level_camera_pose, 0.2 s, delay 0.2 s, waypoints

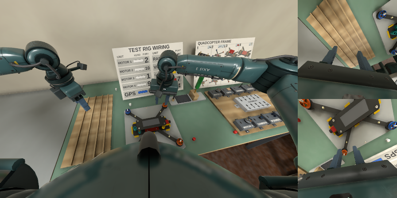R 63 374 319, -1 100 0, -99 0 13, 34. L -286 329 269, 0 100 1, 81 1 -59, 62. Base. Head 0 48. Camera 479, 0 74 67, 100 0 0
R516593330499600500401500513034 L429582317500600501581501441062 B500500500 E500500

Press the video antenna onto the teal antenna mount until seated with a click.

R534592349501600500410500544034 E500499
